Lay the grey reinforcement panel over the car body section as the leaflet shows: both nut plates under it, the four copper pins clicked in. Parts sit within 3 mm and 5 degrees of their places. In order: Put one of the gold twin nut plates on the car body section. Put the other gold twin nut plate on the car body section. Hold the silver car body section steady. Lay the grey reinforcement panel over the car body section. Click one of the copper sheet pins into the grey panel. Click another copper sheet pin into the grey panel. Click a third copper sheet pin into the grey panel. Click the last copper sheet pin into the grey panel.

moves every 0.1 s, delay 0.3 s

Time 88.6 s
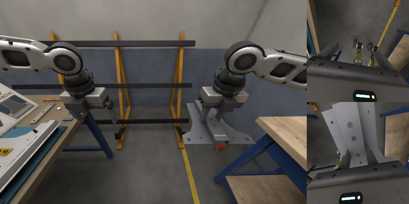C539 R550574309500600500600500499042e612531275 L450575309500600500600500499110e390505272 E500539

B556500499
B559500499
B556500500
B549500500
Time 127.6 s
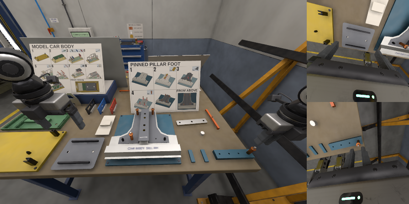C539 R598593296499600500600501501021e629535231 L422577305500600500600500499110e373521252 E500539

R499506500
hold
hold
hold
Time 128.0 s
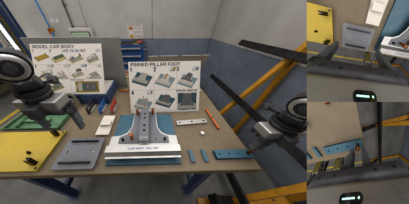C539 R598601296500600500600500501021e629536231 L422577305500600500600500499110e373521252 E500539

R500499500500500500480
hold
hold
hold
R500492500
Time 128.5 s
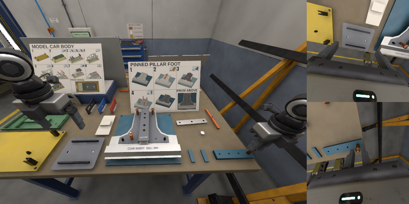C539 R598601296500600500600500501015e629536231 L422577305500600500600500499110e373521252 E500539

R500478500
R496464501
R490454501
R478456503
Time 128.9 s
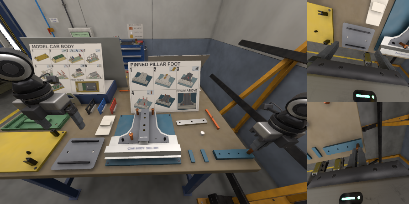C539 R598600296500600500600500501006e629536231 L422577305500600500600500499110e373521252 E500539

R464467505
R453481506e494493537 Le500500500
R448492507
R446498507
